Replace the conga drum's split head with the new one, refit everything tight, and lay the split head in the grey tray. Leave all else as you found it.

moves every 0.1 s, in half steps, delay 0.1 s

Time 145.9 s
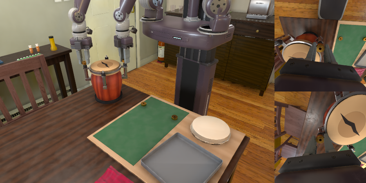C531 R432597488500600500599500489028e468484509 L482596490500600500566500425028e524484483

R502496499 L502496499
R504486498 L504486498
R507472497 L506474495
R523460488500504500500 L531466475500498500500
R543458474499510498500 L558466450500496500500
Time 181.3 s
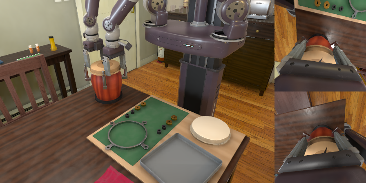C531 R443604502500600500566500575092e469482506 L471603475500600501435500424092e523500465

hold
hold
L503498501
R507496497 L498498505
R512496492 L495498509
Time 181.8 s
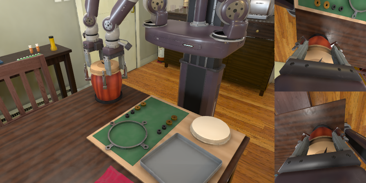C531 R443604502500600500566500575078e469482506 L471603475500600500435500424078e523500464

R510492493 L494492507
R510486493 L494484507
R511472495 L494470507
R511460495 L495456509
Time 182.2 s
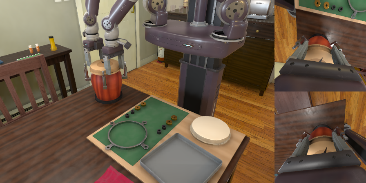C531 R443602501499600501565500576078e471481505 L471601475501600500435501424078e522500465

R512450497 L495446509
R516446491 L499442503
R534458463 L515452476
R553474432497504499500 L536468444
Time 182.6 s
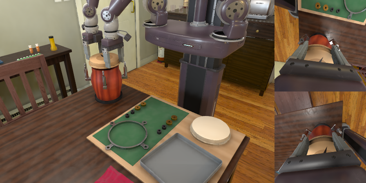C531 R444592501499600501565500576079e476474506 L472592475501600500434500424078e525494464

R571488409 L552482420501502502500
R579494397497506497500 L560490409
R580498394 L563492406503502501500
R580498394497506497500 L561494407
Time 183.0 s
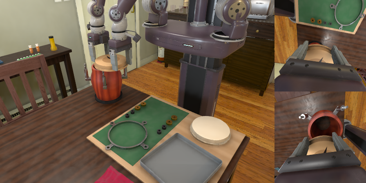C531 R456590483499600501566500575079e484470497 L484590456501600499433500425079e531484456

R580498396497506497500 L561494407501502502500
R580498394495506498500 L561494407501502502500
R580498394495506498500 L560494405501502502500
R579498392 L562496404
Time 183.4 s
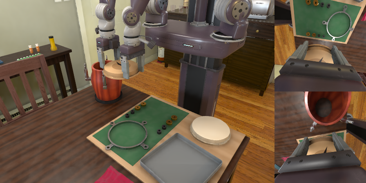C531 R470590463499600502567499574079e492470485 L497590436500600499432500427079e539478444

R579500392493506499500 L562498404502502499500
R579502392 L560500405
R578504390493504499500 L560504405502500499500
R578506390493504499500 L562506404502500499500
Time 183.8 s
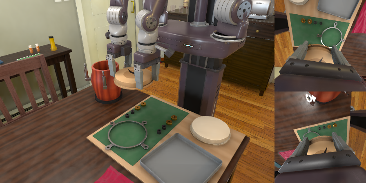C531 R484591443500600503569498572079e500473474 L511590415500600499430499428079e546475432

R579508392 L562510404502500499500
R579512392493504499500 L561514407502500499500
R577518393493504499500 L561518407502500499500
R577522393 L559524408502500499500
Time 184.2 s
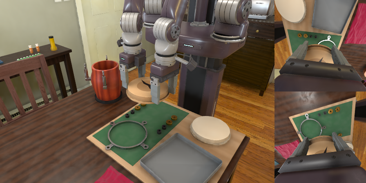C531 R498594423500600504571498571079e508479462 L525593394500600499429499430079e552476419

R575528394491504500500 L560530409502500499500
R574534397 L559536412502500499500
R574542401 L557546417
R569552405491502500500 L554556421502500499500
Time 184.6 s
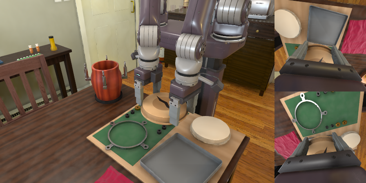C531 R510600405499600504572498569079e516491450 L537599376500600499428499431079e558482405

R564566412 L549570428
R557578422492502497500 L542582437502500499500
R546592437492502497500 L532594455
R536596453 L522600470
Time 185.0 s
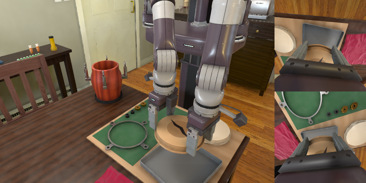C531 R523616387500600503574498568079e523511440 L549616357500600500426500433079e563496391

R524580471491502500500 L510584489500498500500
R517556484 L503560501
R511528491 L497530508502498499500
L496510511
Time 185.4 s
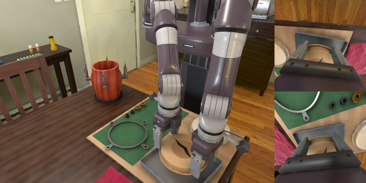C531 R526632383500600503574499567079e525530437 L552632353500600499426499433079e564512384

hold
hold
R502498486 L491504504
R499504483 L487510501
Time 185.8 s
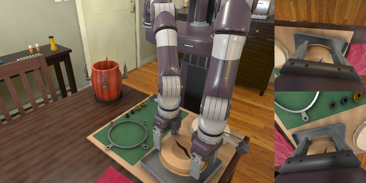C531 R526633383500600502574499567079e525532437 L551632353500600499426499433079e564513384

R500514485 L488520503
R504524489 L493530508
R507532490 L493536510503498501500
R507532492 L496538511
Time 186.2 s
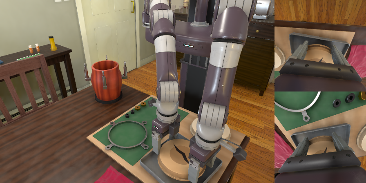C531 R524638382500600502574499567079e524538437 L550637351500600499426499433079e563518383

R507524492 L496530511
R507514492 L496520511
R507504492
R507498492
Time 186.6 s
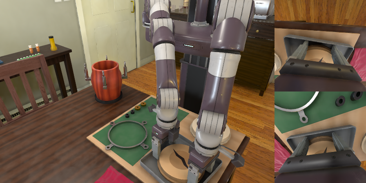C531 R524644382500600502574499567079e524545438 L550642351500600499425499433079e563524382

R507496492496500500500
hold
R507496492496500500513 L496504511503498501514
R503496497 L501504506
R497494503 L504502500
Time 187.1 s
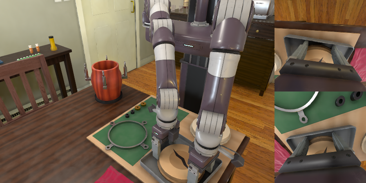C531 R525644382500600501575499567083e524546438 L550642351500600499425499434090e563524382

R493486508 L505492498
R497470503 L503476501
R499450503 L501452502
R503438507 L503438507499498498500
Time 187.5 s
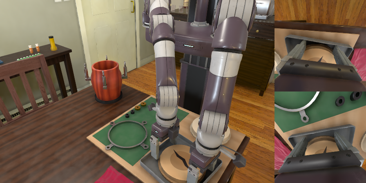C531 R524641382500600500575500567092e524541437 L551641351499600500426500433093e563522382

R515440524500498500500 L519438522500494500500
R533452540 L538450545500490500500
R554466561500496500500 L559466568502488499500
R568478579502494499500 L573478585502486499500
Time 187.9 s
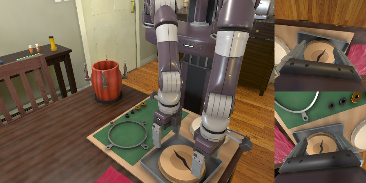C531 R527630386500600499574500567092e526525438 L554629355499600500428499430093e566510385

R577488588502492499500 L582488595502488499500
R580496591502492499500 L585494598500492500500
R581502593502494499500 L586498599
R580506591502494499500 L584504600
